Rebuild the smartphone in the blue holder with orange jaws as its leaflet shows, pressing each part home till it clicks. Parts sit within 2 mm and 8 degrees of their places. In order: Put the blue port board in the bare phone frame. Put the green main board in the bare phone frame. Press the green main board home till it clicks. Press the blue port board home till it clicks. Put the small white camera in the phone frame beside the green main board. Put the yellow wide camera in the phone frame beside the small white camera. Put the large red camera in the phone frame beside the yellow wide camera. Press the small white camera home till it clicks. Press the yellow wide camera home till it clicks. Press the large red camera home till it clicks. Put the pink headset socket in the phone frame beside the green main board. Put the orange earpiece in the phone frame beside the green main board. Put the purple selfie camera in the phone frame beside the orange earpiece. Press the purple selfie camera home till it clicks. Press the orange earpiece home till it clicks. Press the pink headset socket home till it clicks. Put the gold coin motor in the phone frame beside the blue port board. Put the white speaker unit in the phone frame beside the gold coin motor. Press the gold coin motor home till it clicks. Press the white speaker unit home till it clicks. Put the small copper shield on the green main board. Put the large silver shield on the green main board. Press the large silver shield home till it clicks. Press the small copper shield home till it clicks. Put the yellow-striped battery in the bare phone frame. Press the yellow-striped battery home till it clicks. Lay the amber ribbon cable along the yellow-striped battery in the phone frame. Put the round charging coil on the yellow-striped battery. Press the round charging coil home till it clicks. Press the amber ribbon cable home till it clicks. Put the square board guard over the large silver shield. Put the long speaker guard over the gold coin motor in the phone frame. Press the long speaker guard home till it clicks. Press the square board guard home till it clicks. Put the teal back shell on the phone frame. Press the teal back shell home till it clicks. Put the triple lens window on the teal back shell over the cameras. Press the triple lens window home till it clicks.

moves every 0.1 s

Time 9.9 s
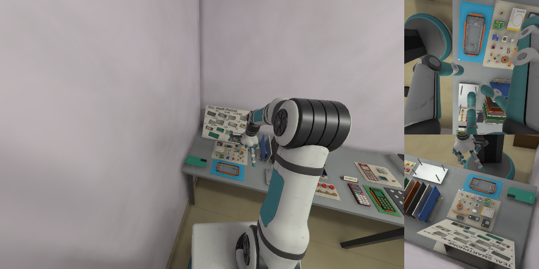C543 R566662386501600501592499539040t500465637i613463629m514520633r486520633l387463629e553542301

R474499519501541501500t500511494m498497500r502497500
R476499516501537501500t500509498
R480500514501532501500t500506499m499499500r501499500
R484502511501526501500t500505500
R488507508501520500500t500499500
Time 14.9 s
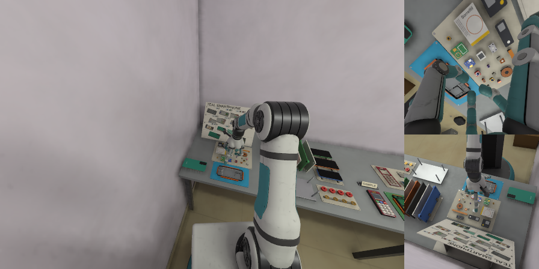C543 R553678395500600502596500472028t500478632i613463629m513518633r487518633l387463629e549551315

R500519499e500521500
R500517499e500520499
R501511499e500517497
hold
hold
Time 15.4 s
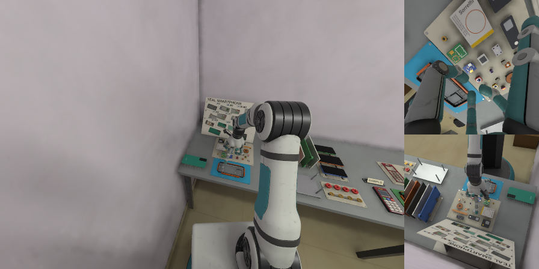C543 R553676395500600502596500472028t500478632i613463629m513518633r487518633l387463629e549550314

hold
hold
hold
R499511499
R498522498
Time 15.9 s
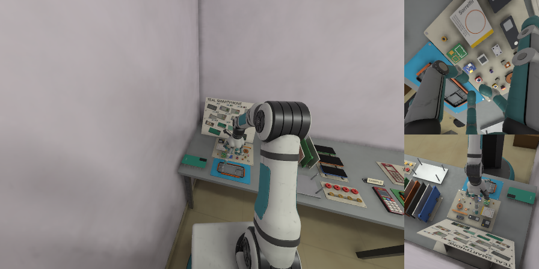C543 R553678395500600502596500472028t500478632i613463629m513518633r487518633l387463629e548551315

R498527498
R498523499
R499515499500500500500
R500506499
R500502499
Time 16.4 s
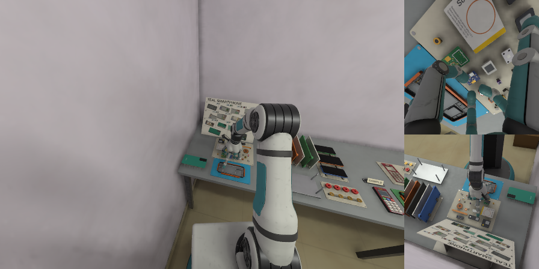C543 R552688395501600501596500472028t500478632i613463629m513518633r487518633l387463629e548555320

hold
hold
hold
R501502499
R501506499
R501507499
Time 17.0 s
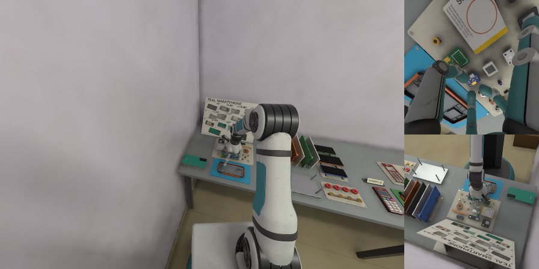C543 R552689395501600501596500472028t500478632i613463629m513518633r487518633l387463629e548556321

R500505499
R500503499
R500502499
R501501499
hold
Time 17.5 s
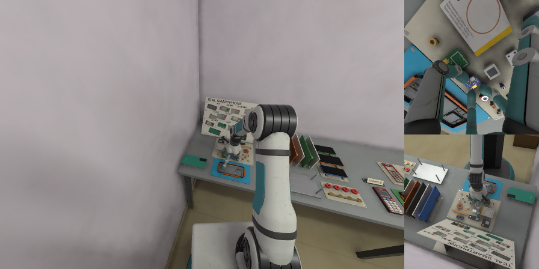C543 R552692395501600501596500472028t500478632i613463629m513518633r487518633l387463629e548557322

Rt500501500m499498500r501499500
Rt500505500m497496500r503496500
Rm497496500
Rt500505500m497496500r503496500
Rt500501498i499500501m499498498r500499498l501500501
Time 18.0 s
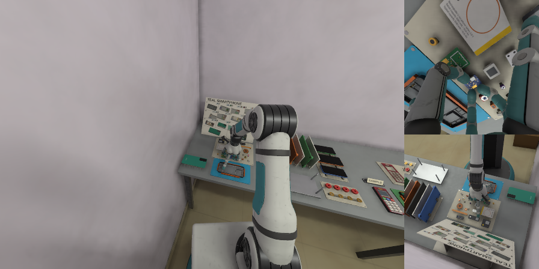C543 R552692395500600502596500472022t500481633i613463629m511516634r489516634l387463629e548557322

Rt500501498i497501503r500498498l503501503
Ri496502504l504502504
R500497499i496502504r500499499l504502504
R500495499i497501503m500498499l503501503
R501493499
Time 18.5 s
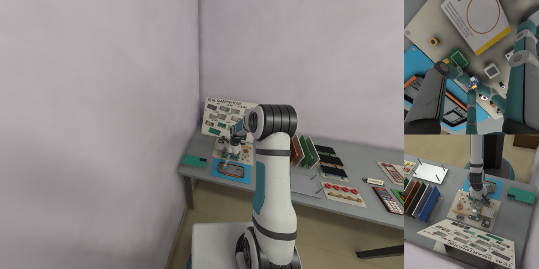C543 R552691395500600502596500472023t500480632i609465633m511516633r489516632l391465633e548556321

R501493499
R501494499
R500496499i499500501l501500501
hold
hold
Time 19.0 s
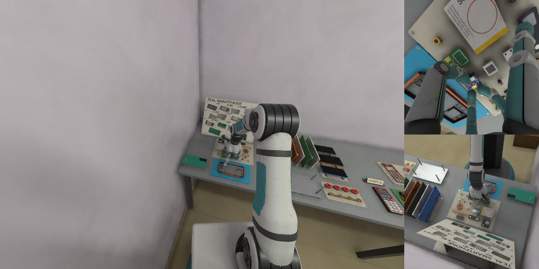C543 R552689394501600502596500472023t500480632i607465635m511516633r489516632l393465635e548555320

R501499500
hold
R501498499
R501497499
R499495497
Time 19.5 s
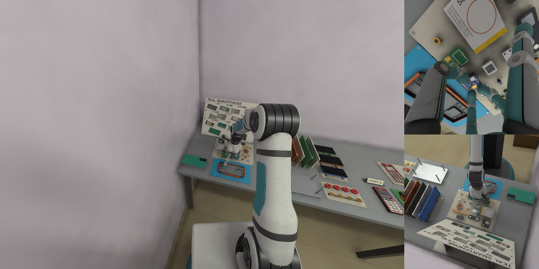C543 R552688395501600501596500472023t500480632i607465635m511516633r489516632l393465635e548555320

R493494490500499500500
R485495480
R474497466500498500500
R466498456500498500500
R464499454500498500500m501498499r499499500
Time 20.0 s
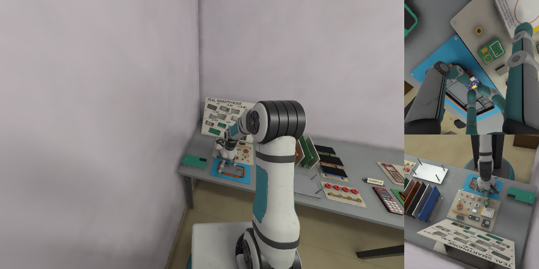C543 R539687379501600502597500475023t500480632i607465635m511516633r489516632l393465635e544548312

R468500458500498500500
R478502471
R489503485
R496506494
R500507498
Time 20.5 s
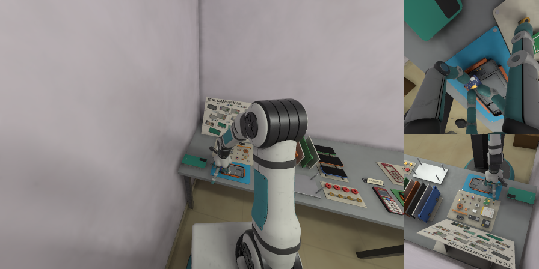C543 R531689369501600502597499476023t500480633i607465635m511516632r489516632l393465635e539545307

R501505499
R501503500500500501500
hold
hold
R501499499
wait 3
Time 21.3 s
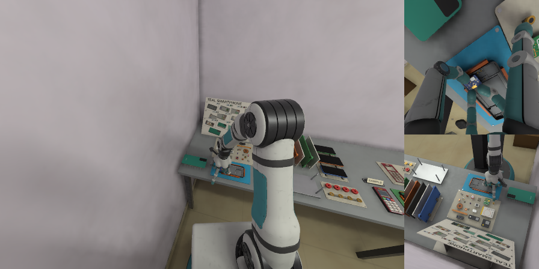C543 R531690369500600502597500476023t500480633i607465635m511516632r489516632l393465635e539546308

R501499499500499500500
Rt500501500m500499500r499500500
Rt500499500m500501500r500501500
Rm501501500r499501500
Rt500498500r499501500
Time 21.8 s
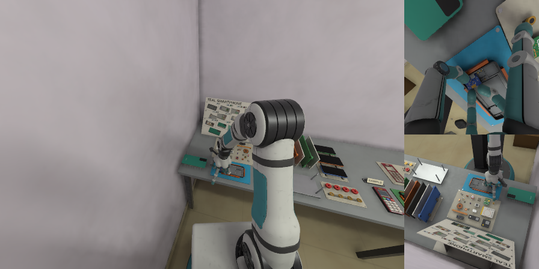C543 R531690369500600502597500477024t500480633i607465635m511516632r488516632l393465635e539546308

Rt500498500i501500499m502502500r499502500l499500499
Ri504499497l496499497
R501497499i504499496r499501500l496499496
R501494499t500499500i506498494m501501500r499501500l494498494
R501493500500497500500t500495500i504499497m503504500r497504500l496499497
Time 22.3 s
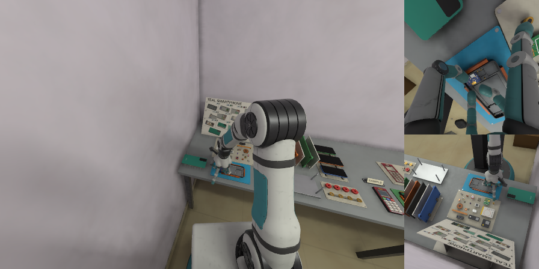C543 R531689369500600502597500477028t500478633i607465634m513518632r487518632l393465634e539545307

R502495502500493500500t500495500i505498495m503504500r497504500l495498495
R502497504500486500500i504499496l496499496
R503498506500480500500i503499497l497499497
R503499508501473500500
R503499510501468500500
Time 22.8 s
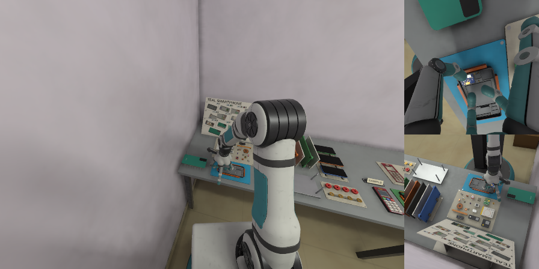C543 R532688372500600502599500513038t500473633i612463629m516522632r484522632l388463629e540545308

R504499512500463500500
R504500513500458500500
R505500514500454500500
R505499515501452500500
R505499515501450500500
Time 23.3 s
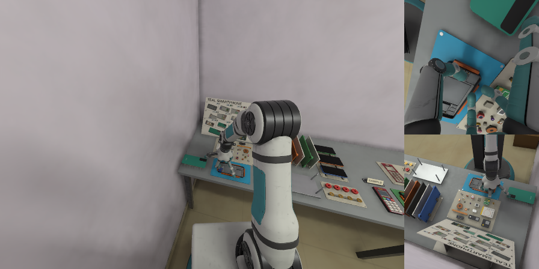C543 R534688380499600502558499581038t500473633i613463629m516522632r484522632l387463629e541548312

R505499515500449500500
R505499516500448499500
R505499516500448499500
R505499516501449500500
R505499515501451500500
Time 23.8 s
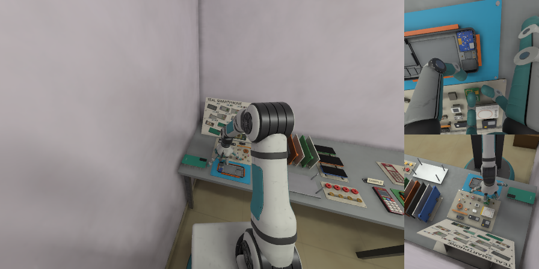C543 R536688389498600501468499595038t500473633i613463629m516522632r484522632l387463629e542552317

R505499515501453499500
R504499514500456499500
R504499512500460499500
R504499511500464499500
R503499509500470500500
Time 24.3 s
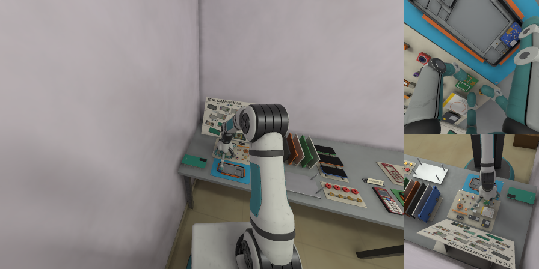C543 R538688396500600499412500548038t500473633i613463629m516522632r484522632l387463629e542556321

R502499507500476500500
R502499504501484500500
R501499502501490500500
R501499501500495500500
R501499500500498500500
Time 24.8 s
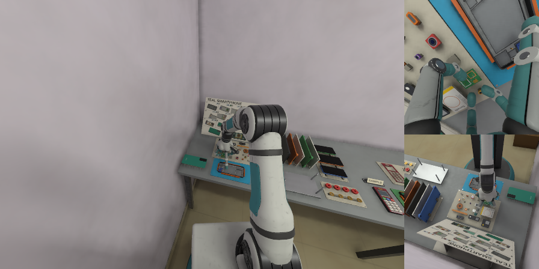C543 R538688398500600500404500527038t500473633i613463629m516522632r484522632l387463629e542557322

hold
R501499499
hold
hold
R501503499
R501506498
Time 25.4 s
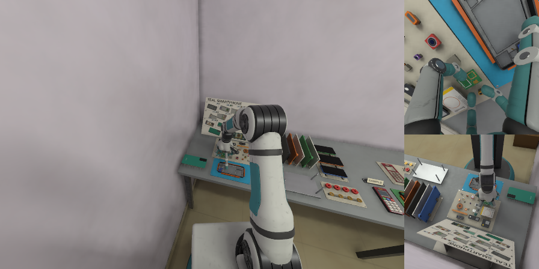C543 R538689398500600500404500527038t500473633i613463629m516522632r484522632l387463629e542558322

R501507499
R501505499
R501503499
R501502499
hold
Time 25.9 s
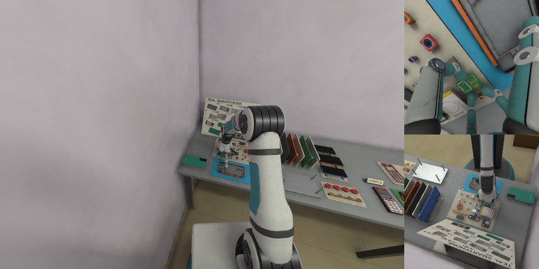C543 R538692398500600500404500527038t500473633i613463629m516522632r484522632l387463629e542559324

hold
Rt500502500m499499500r501499500
Rt500506500m497496500r503496500
hold
Rt500505500m497496500r503496500
Rt500501499m500499499r500499499l501500501
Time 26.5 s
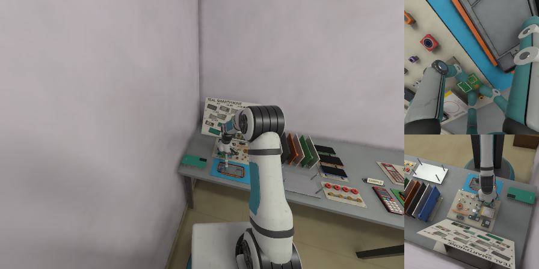C543 R539692398500600500404500527032t500476634i613463629m513520634r487520633l387463629e542559324

Rt500502498i496501504m501498498r499498498l504501504
Ri494502505l506502505
R501498499i494502505
R501495499l503501503
R501493499i495502504l505502504
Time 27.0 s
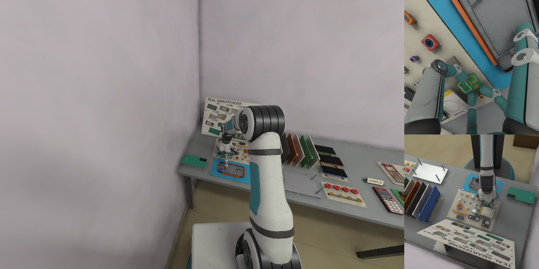C543 R539691398500600500404500527032t500476633i606465635m514520632r486520632l393465634e542559323

R500492499
R500494499i496501503m501498500r499498500l502501502
R501496499l501500501
hold
R501498500t500502498l498499498
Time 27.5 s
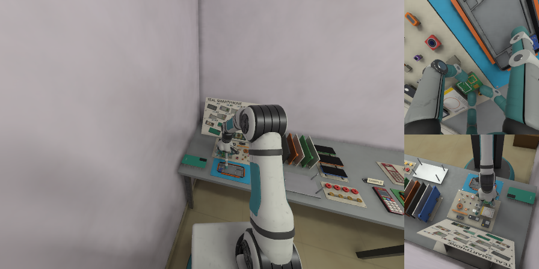C543 R539689398500600500404500527032t500476633i602467638m514520632r486520632l397466637e542557322

hold
hold
R501497498l501501501
R503495494
R511495482
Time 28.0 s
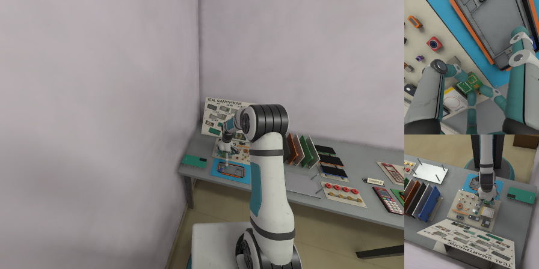C543 R539688397500600500404500527032t500476633i602467638m514520632r486520632l395466636e543557321

R519497467
R527497454
R531498445500499500500
R531499444
R528500449
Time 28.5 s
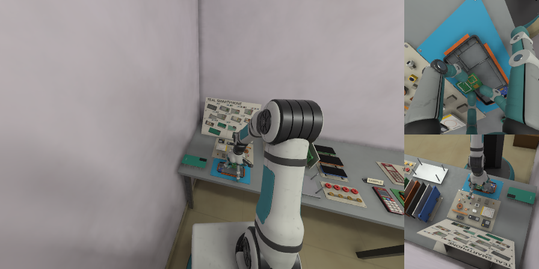C543 R553687371500600501403499526032t500476633i602467638m514520632r486520632l396467637e548546309

R521501463
R513503478
R505505491
R502507497
R501506499
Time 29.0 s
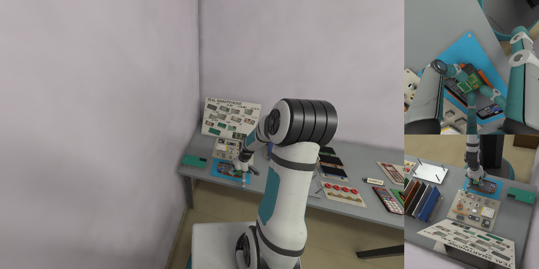C543 R558690363500600500403500526032t500476633i602467638m514520632r486520632l396467637e551543305

R501504499
hold
R500500499
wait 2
Rt500502499
Rt500501500m500499500r500499500
Rt500499500m500501500r500501500
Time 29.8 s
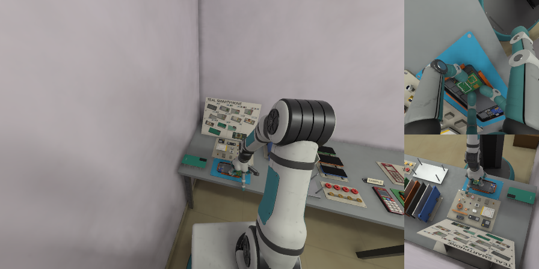C543 R558691363500600500403500526032t500476633i602467638m514520632r486520632l396467637e551544306

Rm501501500r499501500
Rt500499500
Rt500498500i502499498m502502500r498502500l498499498
Rt500498500i506498495l495498495
Ri508498494l493497494
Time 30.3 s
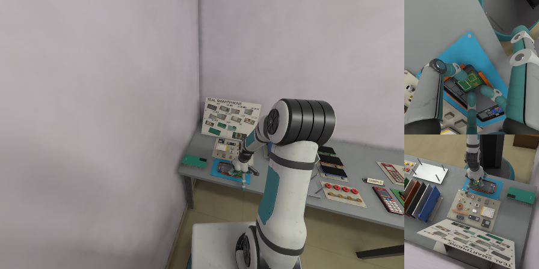C543 R558691363500600500403500526036t500474633i603466637m515521632r485521632l396466637e551544306

Ri508498494l493498494
R500496500l495498496
R500492500i503499498
R500487499
R499484499500498501500t500498500m501501500r499501500
